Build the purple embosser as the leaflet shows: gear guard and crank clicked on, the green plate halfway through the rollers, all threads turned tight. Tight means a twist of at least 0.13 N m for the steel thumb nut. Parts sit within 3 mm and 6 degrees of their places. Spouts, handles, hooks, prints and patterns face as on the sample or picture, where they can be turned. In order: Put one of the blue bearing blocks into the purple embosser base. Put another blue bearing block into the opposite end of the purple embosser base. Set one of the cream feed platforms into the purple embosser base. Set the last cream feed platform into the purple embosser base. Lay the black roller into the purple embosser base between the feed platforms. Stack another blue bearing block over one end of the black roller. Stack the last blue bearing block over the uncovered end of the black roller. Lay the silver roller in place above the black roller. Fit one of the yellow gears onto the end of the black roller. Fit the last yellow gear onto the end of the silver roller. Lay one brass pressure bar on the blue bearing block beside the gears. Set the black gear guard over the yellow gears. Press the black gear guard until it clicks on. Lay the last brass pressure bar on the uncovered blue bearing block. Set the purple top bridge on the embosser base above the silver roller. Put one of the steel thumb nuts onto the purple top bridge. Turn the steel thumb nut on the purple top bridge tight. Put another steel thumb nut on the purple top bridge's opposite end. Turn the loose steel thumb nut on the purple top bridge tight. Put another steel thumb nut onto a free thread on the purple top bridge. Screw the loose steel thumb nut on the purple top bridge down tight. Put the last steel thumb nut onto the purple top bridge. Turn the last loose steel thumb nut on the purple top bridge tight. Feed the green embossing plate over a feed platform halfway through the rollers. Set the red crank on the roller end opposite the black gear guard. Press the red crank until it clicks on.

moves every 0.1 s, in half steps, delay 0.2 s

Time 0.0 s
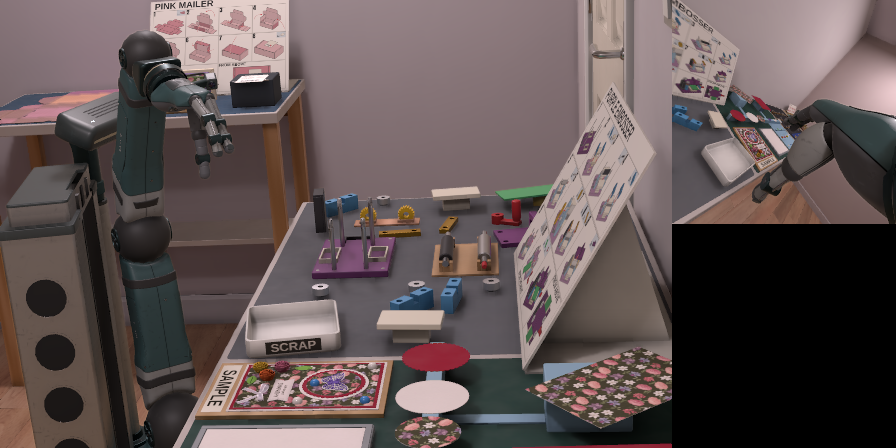C517 R447588628524588459536452420096t515488623i521606624m504606625e403637704

hold
R500498500
R500494500e500494500
R500486500e499486501
R500480500e499478501
R500474500e499474501
R500468500e499468501
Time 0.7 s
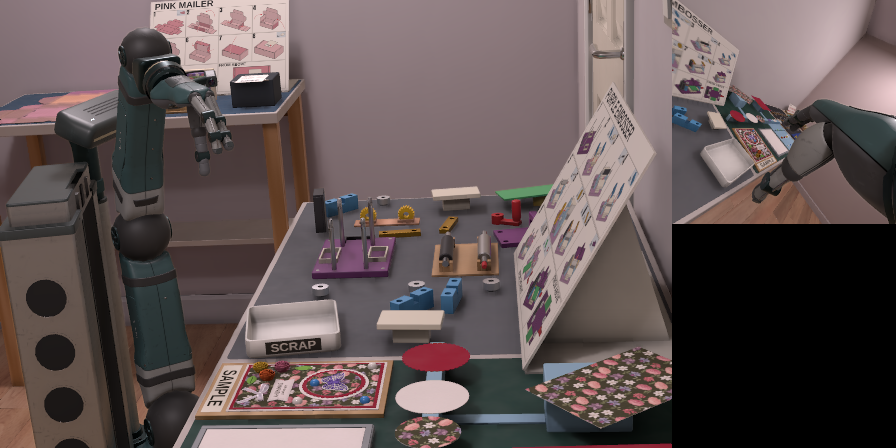C517 R447586628524588459536452420096t515488623i521606624m504606625e403634704

R500462500e500462500
R500456500e503458494
R501450499e507456487
R501452499e505456489
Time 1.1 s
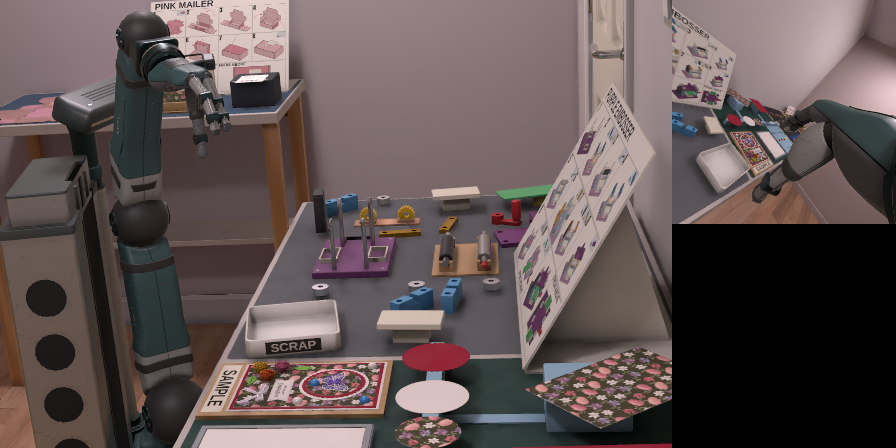C517 R447579628524588459536452420096t515488623i521606624m504606625e403628704

R500456500e503458494
R499458501e500460500
R500460500e499460501
R500460500e499460501
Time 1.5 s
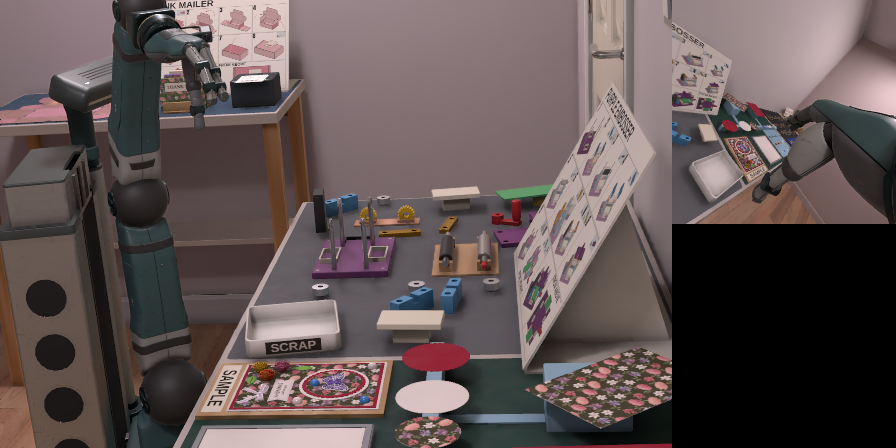C517 R447569628524588459536453420096t515488623i521606624m504606625e404619701

R500460500e500460500
R500462500e499460501
R501460499e500460500
R500460500e499460501
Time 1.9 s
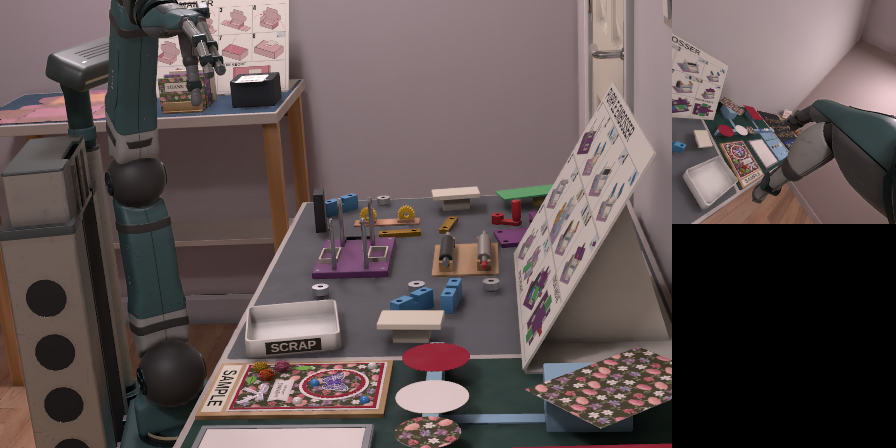C517 R447560628524588459536452420096t515488623i521606624m504606625e404610701

R500462500e499460504
R500458500e500458500
R501458499e500458500
R500456500e501458499
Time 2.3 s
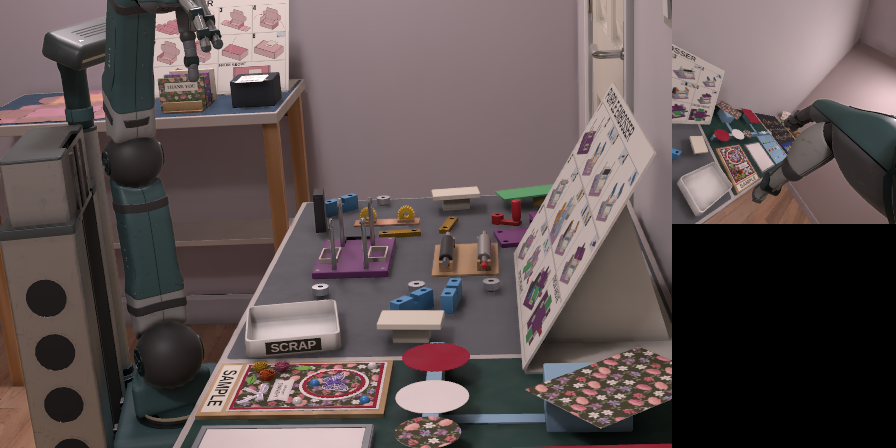C517 R447551628524588459536452420096t515488623i521606624m504606625e404601702

R499458501e500458500
R500460500e499460501
R500460500e499460501
R500460500e499460501
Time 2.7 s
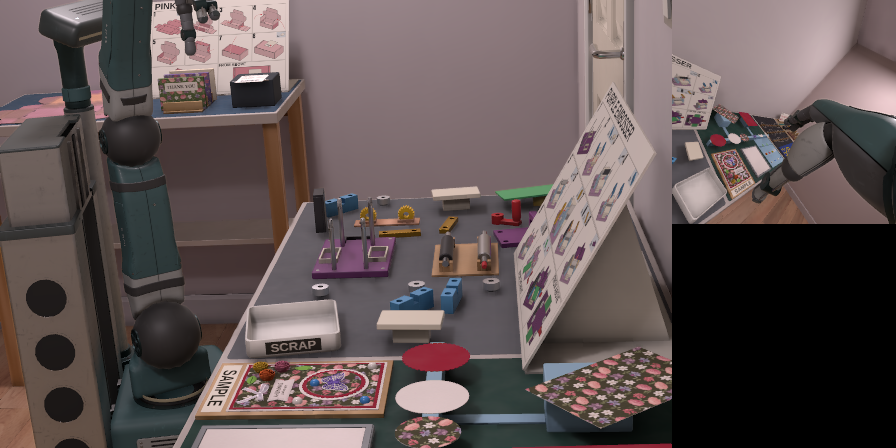C517 R447541628524588459536453420096t515488623i521606624m504606625e404590701

R501460499e499460501
R500458500e501458499
R500458500e501460499
R500460500e500460500
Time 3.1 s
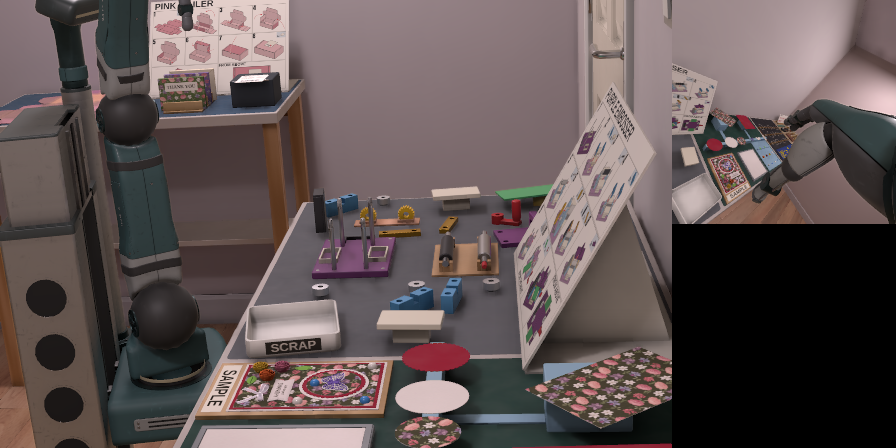C517 R447532628524588459536452420096t515488623i521606624m504606625e404581701

R500462500e499460501
R500462500e499460504
R500458500e500458500
R500456500e501458499
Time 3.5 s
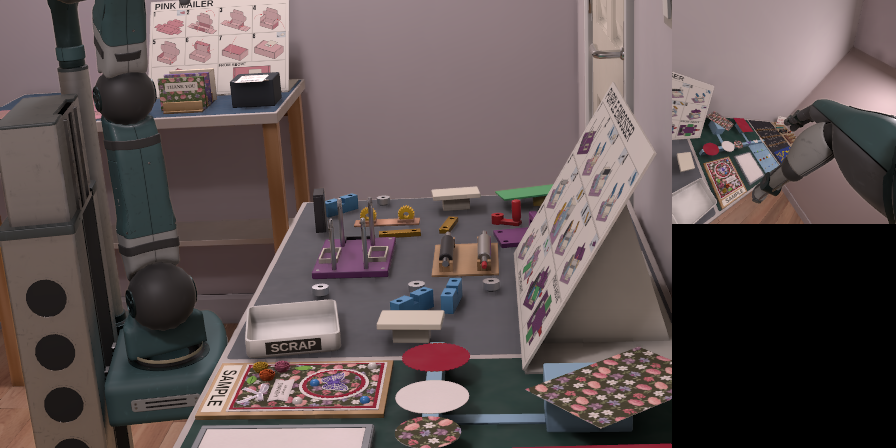C517 R447525628524588459536453420096t515488623i521606624m504606625e404575701

R501460499e499460501
R500460500e499460501
R500460500e499460501
R500460500e499460501
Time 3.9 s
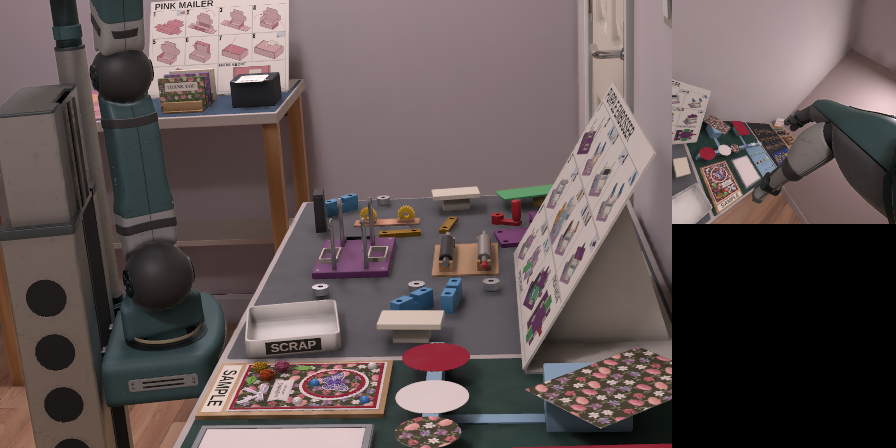C517 R447516628524588459536452420096t515488623i521606624m504606625e404566701

R500458500e500460500
R500458500e501458499
R501460499e500460500
R500462500e499460501
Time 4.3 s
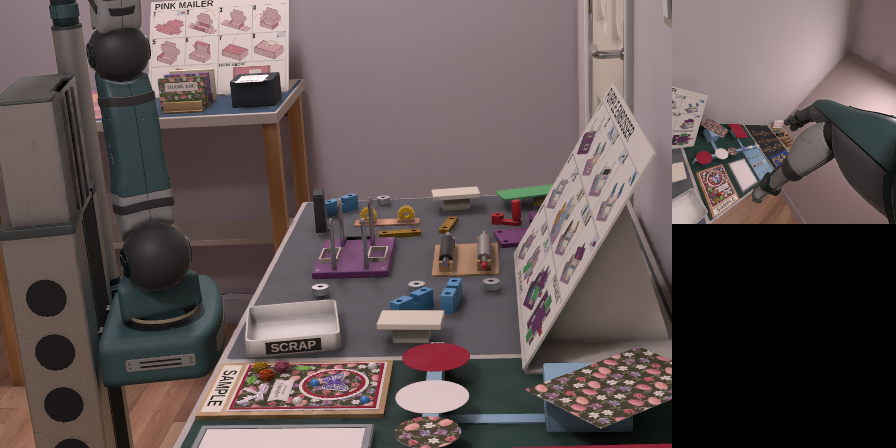C517 R447505628524588459536452420096t515488623i521606624m504606625e404555701

R500462500e499460501
R500460500e499460501
R500460500e499460501
R500464500e497460506
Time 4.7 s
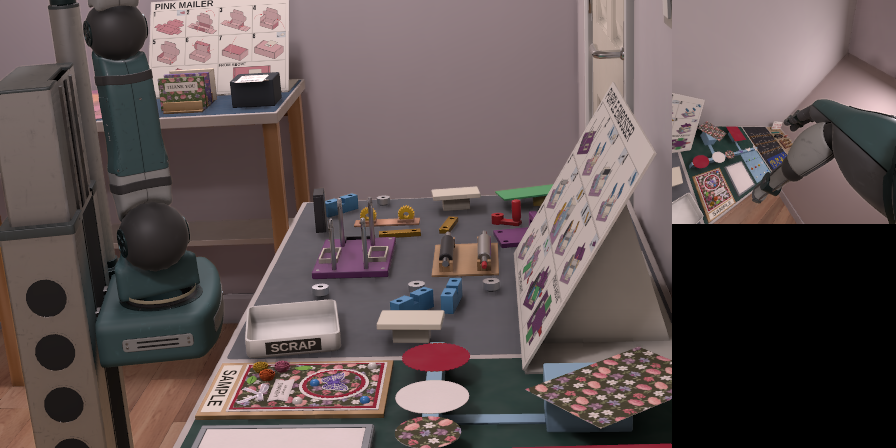C517 R447497628524588459536453420096t515488623i521606624m504606625e404546702

R500468500e492462514
R500476500e493470513
R500484500e497480506
R500490500e500490500
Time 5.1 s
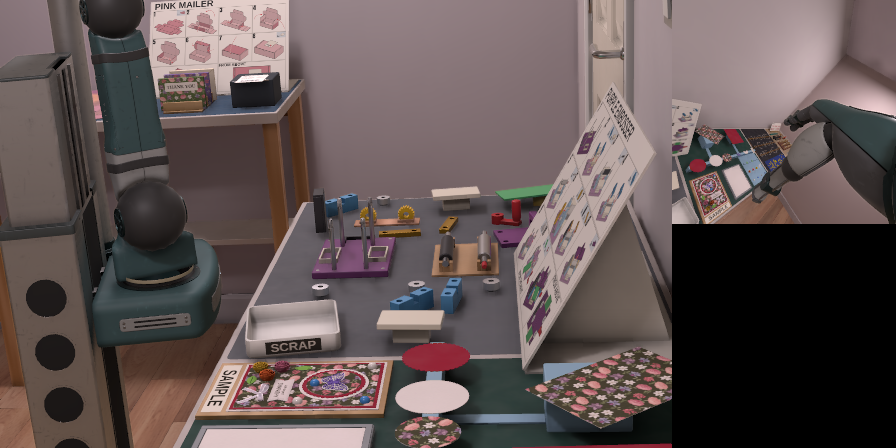C517 R447490628524588459536452420096t515488623i521606624m504606625e403538704

R500494500
hold
hold
hold
